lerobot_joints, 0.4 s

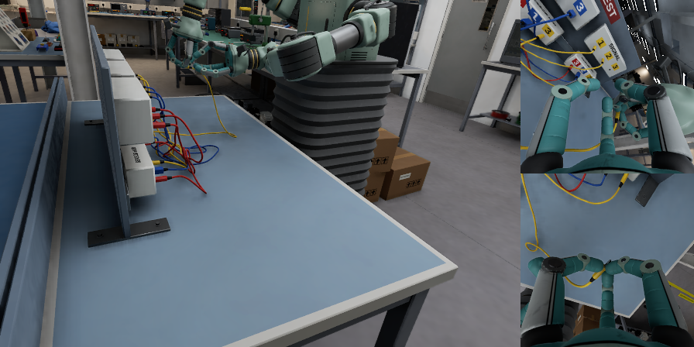R joints 115 15 -118 90 -101 78 -43, 572 -66 186, 24 -2 -97, 2 -100 2, 3, tips 0 -15 132, 5 3 133, -6 4 132. L joints 77 23 -104 131 31 -129 -37, 542 31 214, 99 -13 -10, 9 -2 100, 26, tips 0 21 147, 18 -10 146, -18 -11 146. Torso joints 400. Base. Camera 836 1032 384, -42 -79 -46, -90 43 8
{"right_j1.pos": 114.6, "right_j2.pos": 15.1, "right_j3.pos": -118.4, "right_j4.pos": 90.4, "right_j5.pos": -101.2, "right_j6.pos": 77.7, "right_j7.pos": -42.8, "right_grip.pos": 2, "right_thumb_x.pos": 0.0, "right_thumb_y.pos": -14.8, "right_thumb_z.pos": 132.1, "right_index_x.pos": 4.9, "right_index_y.pos": 3.4, "right_index_z.pos": 132.5, "right_middle_x.pos": -6.3, "right_middle_y.pos": 4.4, "right_middle_z.pos": 132.1, "left_j1.pos": 76.6, "left_j2.pos": 23.0, "left_j3.pos": -103.8, "left_j4.pos": 131.3, "left_j5.pos": 30.9, "left_j6.pos": -128.9, "left_j7.pos": -36.8, "left_grip.pos": 18, "left_thumb_x.pos": 0.0, "left_thumb_y.pos": 21.2, "left_thumb_z.pos": 146.7, "left_index_x.pos": 18.2, "left_index_y.pos": -10.4, "left_index_z.pos": 146.4, "left_middle_x.pos": -18.3, "left_middle_y.pos": -10.6, "left_middle_z.pos": 146.5, "t1.pos": 400.0, "forward.pos": 0.0, "left.pos": 0.0, "turn_left.pos": 0.0}

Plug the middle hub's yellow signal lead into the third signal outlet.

{"right_j1.pos": 114.5, "right_j2.pos": 14.8, "right_j3.pos": -118.4, "right_j4.pos": 90.1, "right_j5.pos": -101.2, "right_j6.pos": 77.8, "right_j7.pos": -42.9, "right_grip.pos": 0, "right_thumb_x.pos": 0.0, "right_thumb_y.pos": -7.4, "right_thumb_z.pos": 128.0, "right_index_x.pos": -5.0, "right_index_y.pos": -2.9, "right_index_z.pos": 124.7, "right_middle_x.pos": 3.1, "right_middle_y.pos": -1.9, "right_middle_z.pos": 124.3, "left_j1.pos": 76.7, "left_j2.pos": 23.3, "left_j3.pos": -104.0, "left_j4.pos": 131.4, "left_j5.pos": 30.7, "left_j6.pos": -128.5, "left_j7.pos": -36.7, "left_grip.pos": 18, "left_thumb_x.pos": 0.0, "left_thumb_y.pos": 20.8, "left_thumb_z.pos": 146.4, "left_index_x.pos": 18.8, "left_index_y.pos": -10.9, "left_index_z.pos": 146.3, "left_middle_x.pos": -18.3, "left_middle_y.pos": -10.7, "left_middle_z.pos": 146.4, "t1.pos": 400.0, "forward.pos": -2.6, "left.pos": -18.3, "turn_left.pos": 0.0}
